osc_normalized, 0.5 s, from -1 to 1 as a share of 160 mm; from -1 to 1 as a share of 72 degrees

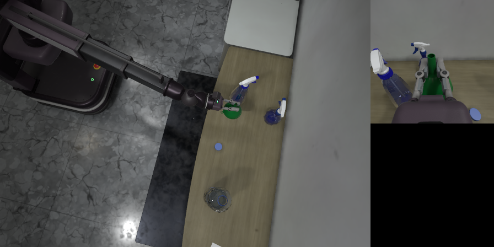R 1060 -190 234, 100 5 -5, 5 -100 0, 13. Camera 925 -548 1177, -6 25 -97, 97 23 0

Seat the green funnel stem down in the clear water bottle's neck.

[0.000, 0.000, 0.307, 0.000, 0.000, 0.000, 1.00]
